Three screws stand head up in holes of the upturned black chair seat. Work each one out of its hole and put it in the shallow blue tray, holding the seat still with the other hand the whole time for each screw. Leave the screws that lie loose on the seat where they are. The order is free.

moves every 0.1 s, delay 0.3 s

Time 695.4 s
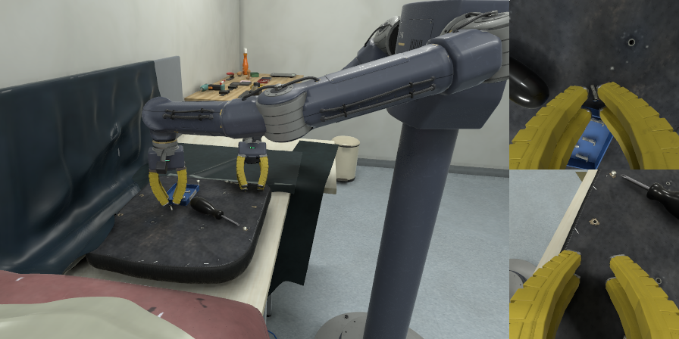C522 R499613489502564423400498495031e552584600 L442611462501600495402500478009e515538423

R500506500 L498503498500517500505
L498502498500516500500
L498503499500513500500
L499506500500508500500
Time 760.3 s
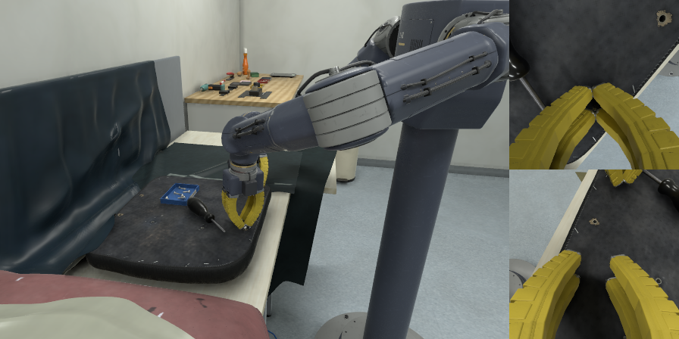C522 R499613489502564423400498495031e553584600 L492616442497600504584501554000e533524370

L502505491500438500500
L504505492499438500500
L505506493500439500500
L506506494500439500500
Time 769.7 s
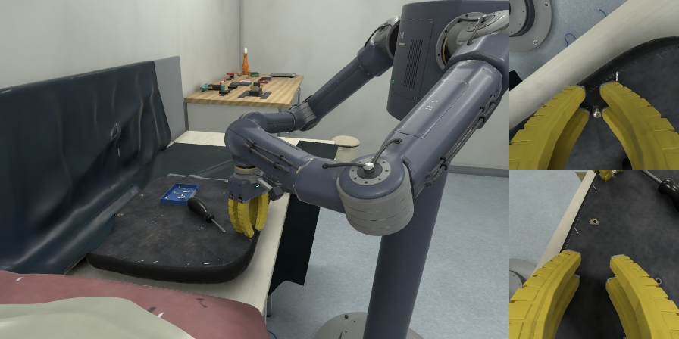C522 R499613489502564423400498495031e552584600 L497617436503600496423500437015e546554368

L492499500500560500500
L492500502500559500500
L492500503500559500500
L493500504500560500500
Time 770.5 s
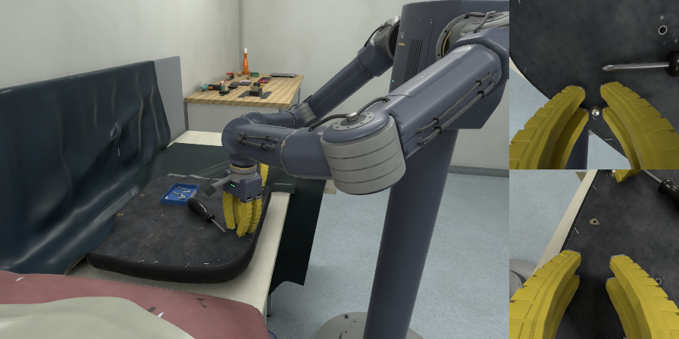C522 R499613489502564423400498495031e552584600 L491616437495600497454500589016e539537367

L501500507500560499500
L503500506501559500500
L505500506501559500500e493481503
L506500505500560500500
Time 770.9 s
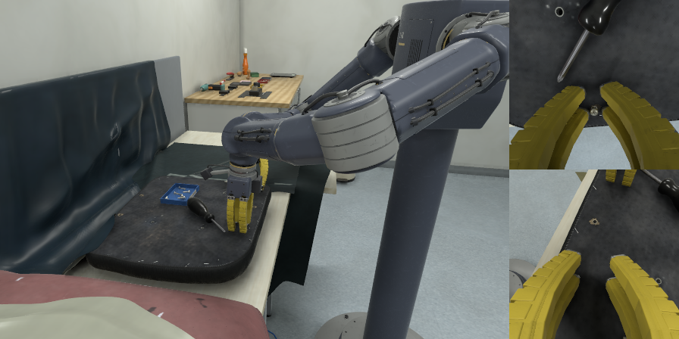C522 R499613489502564423400498495031e552584600 L491616440495600501530501595016e536531368

L506500503500560500500
L507500501500559499500
L507500500500559499500
L507501499500560499500
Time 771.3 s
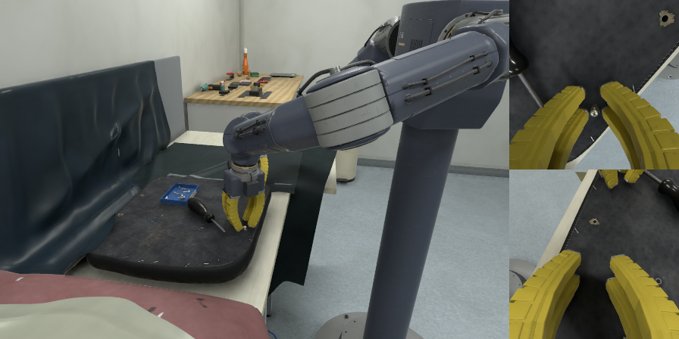C522 R499613489502564423400498495031e552584600 L494616442497600505593501537016e533523370

L507502497500560500500
L505502495500559500500
L505502494500559499500
L503502494500557499500
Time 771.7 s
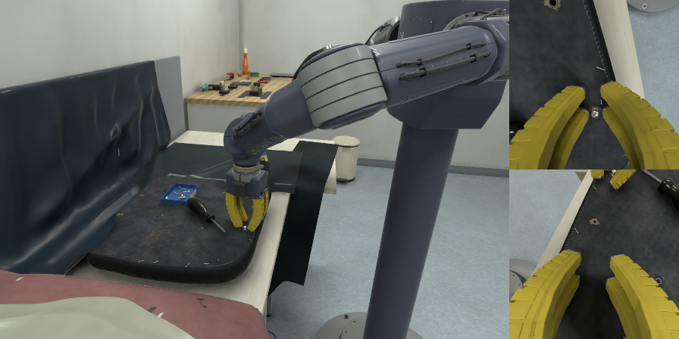C522 R499613489502564423400498495031e552584600 L497617442502600504581501442015e530515372

L502502494500551499484
L501502496499535499500
L500501498499518500500
L500501499500507500500
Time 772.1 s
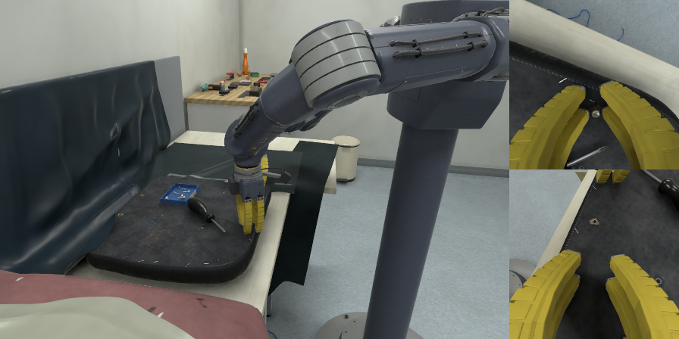C522 R499613489502564423400498495031e552584600 L498617439505600501512501401015e528508375

hold
hold
hold
hold
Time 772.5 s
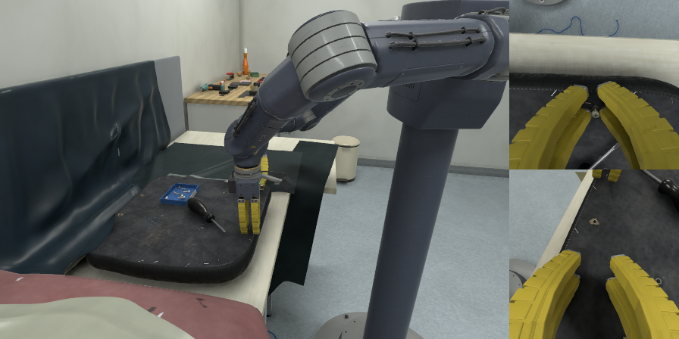C522 R499613489502564423400498495031e552584600 L499617438505600500495500400009e527507376

hold
hold
hold
L500504503500478500500
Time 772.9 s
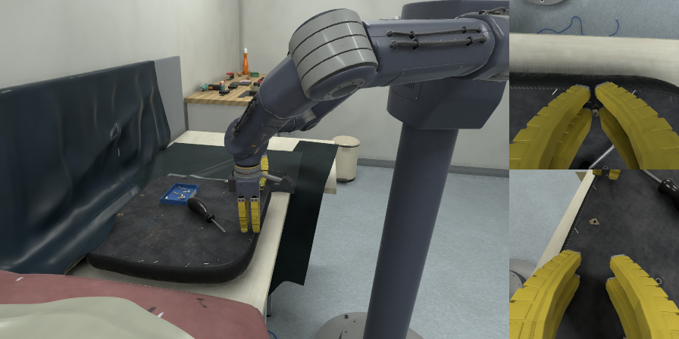C522 R499613489502564423400498495031e552584600 L499616438505600500495500400004e527506376

L499504506500455500500
L497504507501444499500
L496504507501441499500
L494505506501440500500
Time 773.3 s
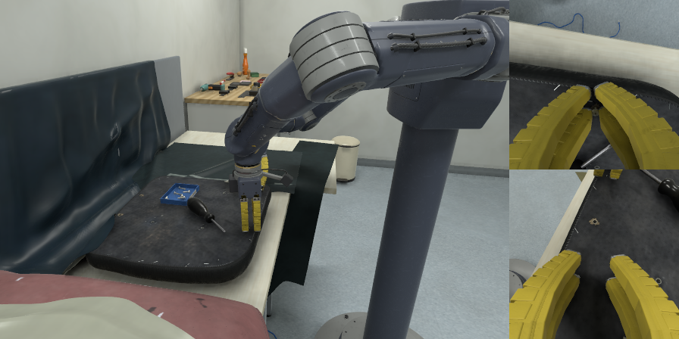C522 R499613489502564423400498495031e552584600 L498616439504600501526500404004e528509375

L493505505501439500500
L493504503501439500500
L492505501501439500500
L493505499501439500500
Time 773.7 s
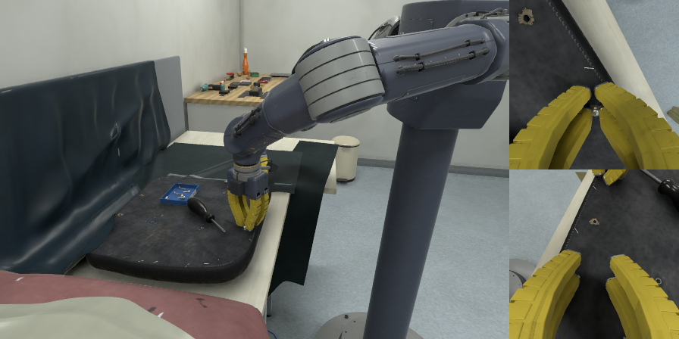C522 R499613489502564423400498495031e552584600 L496616442502600504591500459004e530516372

L493505498501439500500
L494505496500439500500e507517496
L495505495500439501500
L497505493500439501500
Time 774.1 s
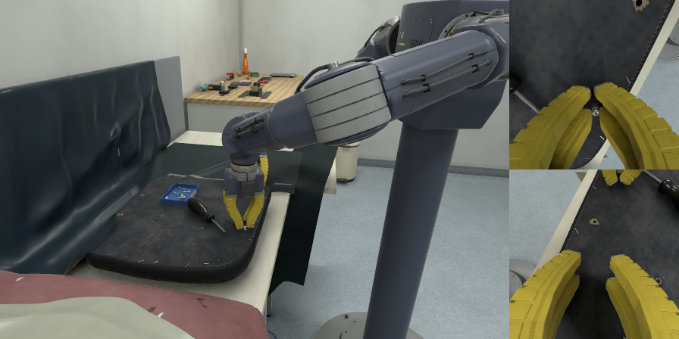C522 R499613489502564423400498495031e552584600 L493616442498600505594500534004e532522370

L498505493500439500500
L500505492500439500500
L502505492500439501500
L504505493500439501500
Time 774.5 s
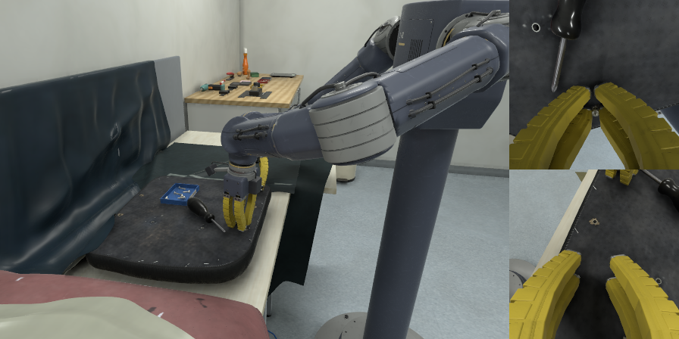C522 R499613489502564423400498495031e552584600 L491616440495600501532500595003e535529369

L505505494500438500500
L507505495500439500500
L508505496500439500500
L509505498500439500500
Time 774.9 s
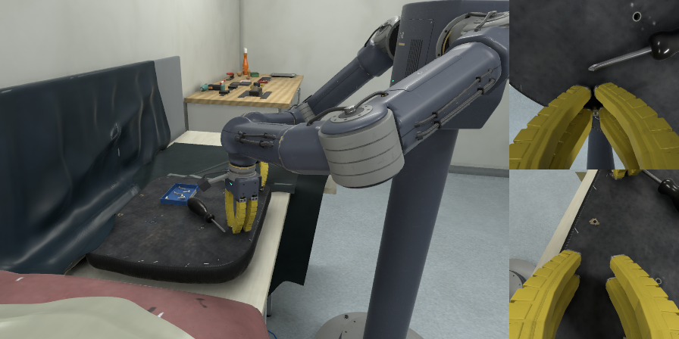C522 R499613489502564423400498495031e552584600 L491616436496600497438500578003e539538367

L509505500500439499500
L509505502500439499500
L508505504499439499500e507521506
L507505505499442499500
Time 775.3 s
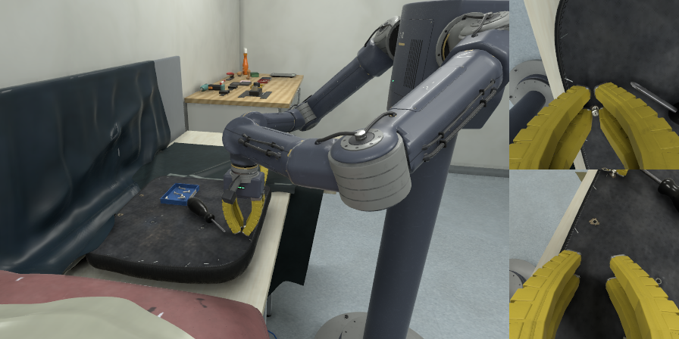C522 R499613489502564423400498495031e552584600 L495616434499600495400499500003e544547367

L506505506500448499510
L504505504500465500508
L502505503500482499500
L501505502500492499500
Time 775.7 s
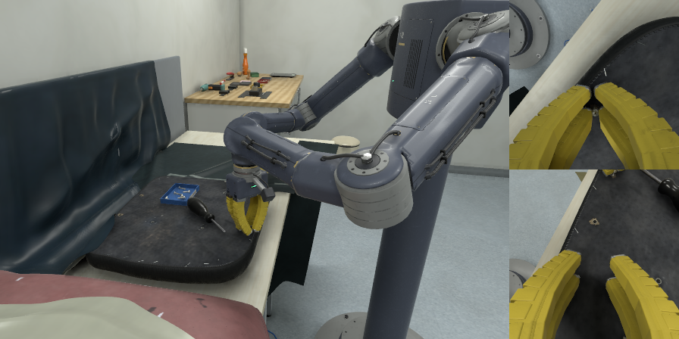C522 R499613489502564423400498495031e552584600 L497616436503600496433500426003e547555369

hold
hold
hold
hold
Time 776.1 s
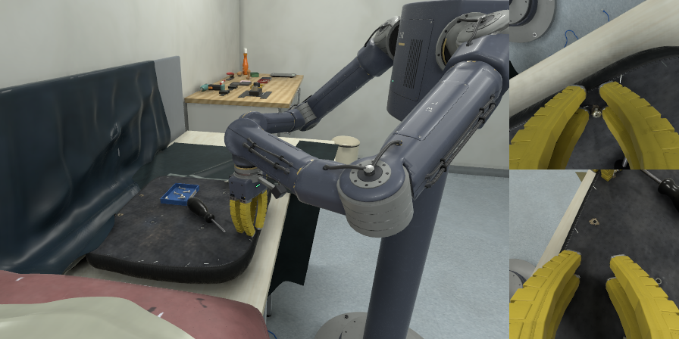C522 R499613489502564423400498495031e553584600 L498617437504600497446500416016e548557369

hold
L498500498500522500500
L495498496500544500500
L493498496500555500500
L492499496500558499500
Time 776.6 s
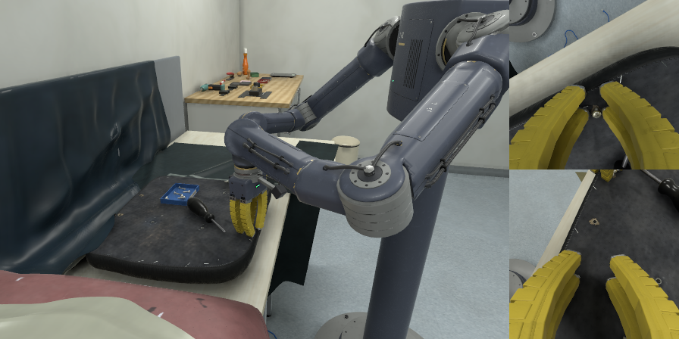C522 R499613489502564423400498495031e552584600 L498617436504600497443500418015e548558370

L492500497500559499500
L492500500500559500500
L493499502500560500500
L493499503500560500500
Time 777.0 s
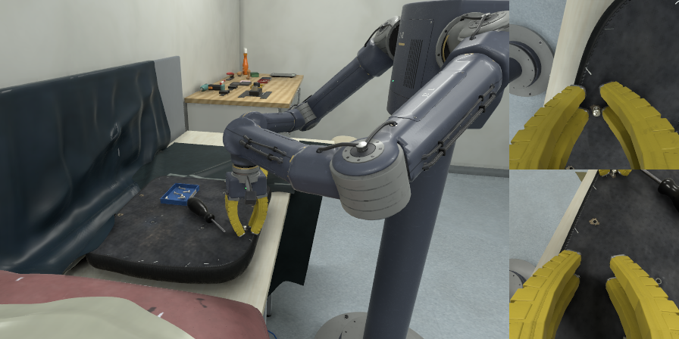C522 R499613489502564423400498495031e552584600 L495616435500600494400500497015e543546367

L493500505501559500500
L495500506501559500500
L497500507500559500500
L498500507500560500500
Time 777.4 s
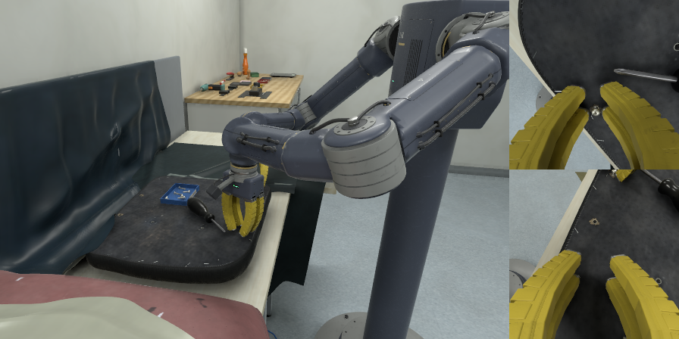C522 R499613489502564423400498495031e552584600 L492616436496600496435500576015e539538367

L499500508500560500500
L501500507500559500500
L503500507500559499500
L505500506500559499500
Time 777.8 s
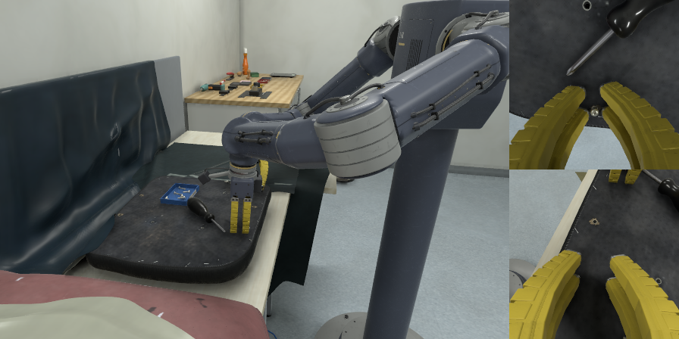C522 R499613489502564423400498495031e552584600 L491616439494600501519500598015e536531368

L505499504500560500500e493480504
L506500503501560500500e493480504
L507500502500560499500
L508500500500559499500
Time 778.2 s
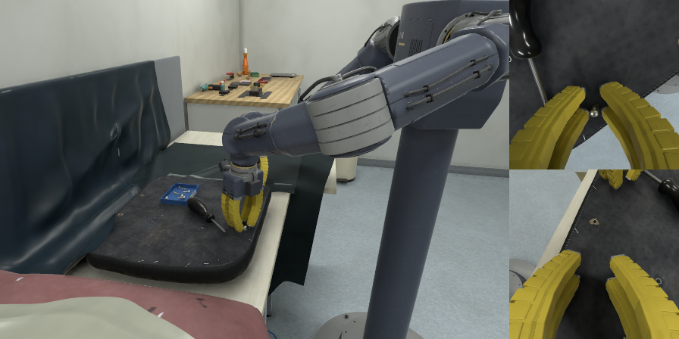C522 R499613489502564423400498495031e552584600 L493616442497600504582501557015e534526369

L507500498500559499500
L506501497500560500500
L505502496500560500500
L505502494500559499500
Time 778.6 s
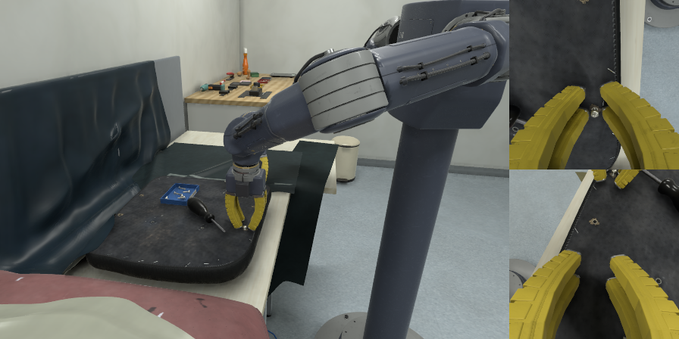C522 R499613489502564423400498495031e552584600 L496616442502600505592500461015e530516372

L503501493500556499500
L503501494499551500485
L502501496499535500500
L500501498500518499500
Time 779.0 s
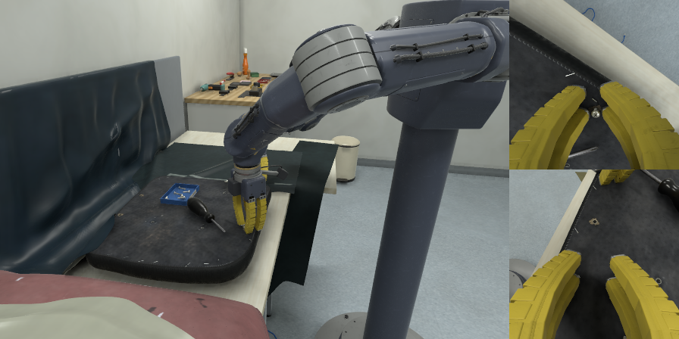C522 R499613489502564423400498495031e552584600 L498617440505600502530501404015e528509375

L499501499500506499500
hold
hold
L500501500
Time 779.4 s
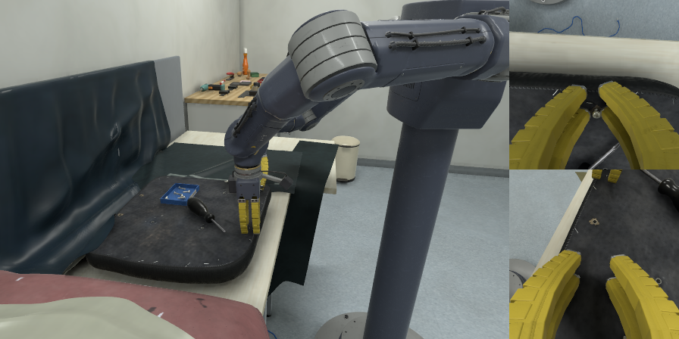C522 R499613489502564423400498495031e552584600 L499617438505600500496500400010e527507376

hold
hold
hold
L499503503500478500500
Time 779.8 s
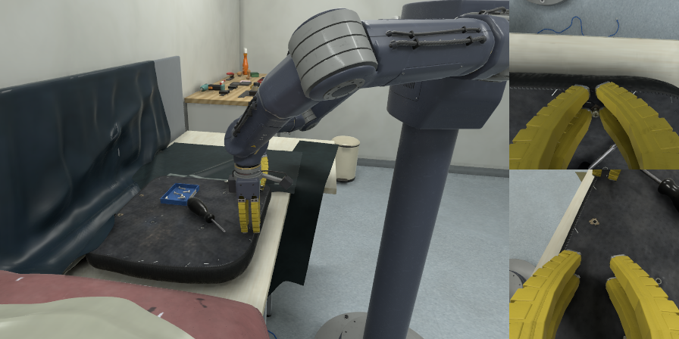C522 R499613489502564423400498495031e552584600 L499616438505600500496500400006e527507376

L499503506500456500500
L497503507500445500500
L496503507501441500500
L494503506501439500500
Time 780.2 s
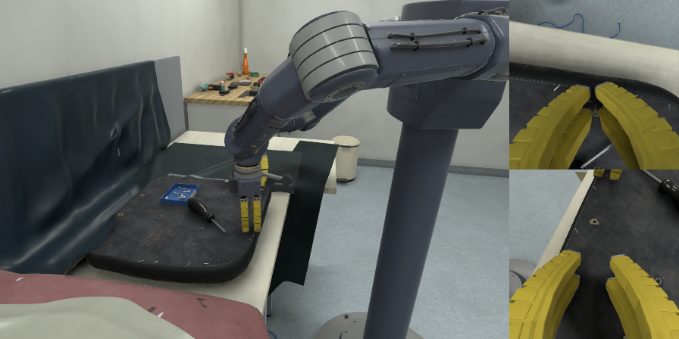C522 R499613489502564423400498495031e552584600 L498616439504600501526500403005e528509375

L493503504501439500500
L493504503501439500500
L492504501501439500500
L492504499501439500500
